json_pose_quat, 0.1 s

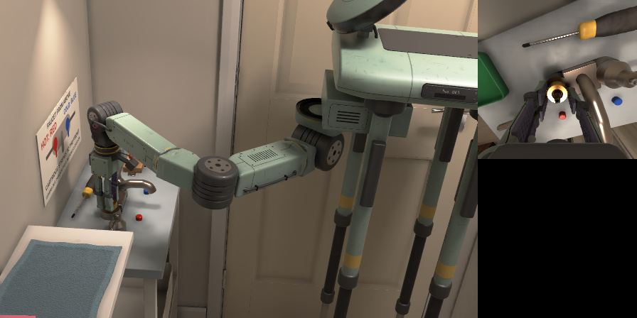R 759 84 50, 0 0 -100, -25 -97 0, 36. Camera 331 1394 954, 6 -87 -49, -99 -10 6
{"arm": {"position": [0.759, 0.084, 0.050], "rotation": [0.002, -0.992, 0.126, 0.002], "gripper": 0.036}}

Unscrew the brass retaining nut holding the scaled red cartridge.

{"arm": {"position": [0.760, 0.084, 0.050], "rotation": [0.001, -0.992, 0.126, 0.002], "gripper": 0.031}}
